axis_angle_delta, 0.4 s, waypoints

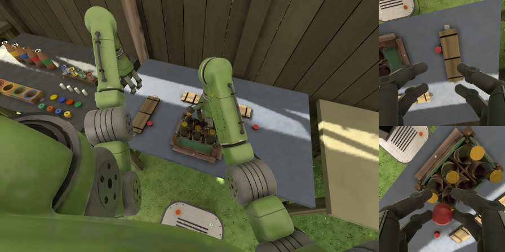R 471 68 248, 0 -1 -100, 71 71 -1, 26, tips 18 -21 147, 18 21 147, -18 22 146, -18 -22 146. L 494 424 312, 0 -1 -100, 22 98 0, 42, tips 19 29 147, 18 -29 147, -18 -29 147, -18 29 146. Base. Camera 99 24 814, 49 16 -85, 32 -95 0

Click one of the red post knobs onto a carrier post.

right position: -3.3 9.6 -0.2; rotation: 0.92 -0.40 0.00 0.8; gripper: 2.6; thumb: 0.0 0.0 0.0; index: 0.0 0.0 0.0; middle: 0.0 -0.5 -0.1; ring: 0.0 0.5 -0.1
left position: 0.0 0.0 0.0; gripper: 4.2; thumb: 0.0 0.0 0.0; index: 0.0 0.0 0.0; middle: 0.0 -0.1 0.0; ring: 0.0 0.0 0.0
base: 0.0 0.0 0.0
